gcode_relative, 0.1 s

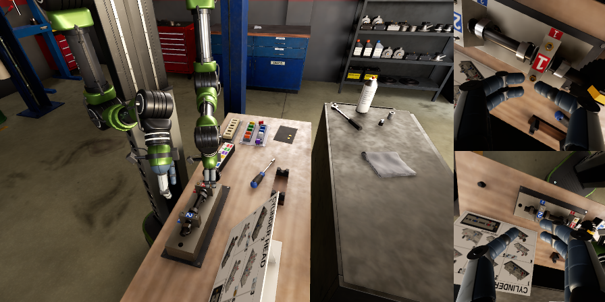R 448 -221 1109, 0 0 -100, -82 57 0, 35, tips 0 -27 146, 12 25 147, -12 25 147. L 386 -26 929, 20 -18 -96, -72 64 -27, 14, tips 0 16 129, 12 -15 131, -12 -15 130. Base. Camera 907 -402 1599, -59 52 -62, 68 73 -2

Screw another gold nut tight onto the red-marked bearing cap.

T1 G91 G1 X0.0 Y0.0 Z0.0 A0.0 B0.0 C0.0 S34.8
T2 G91 G1 X-1.3 Y0.5 Z-0.2 A-0.1 B-0.2 C11.7 S14.0
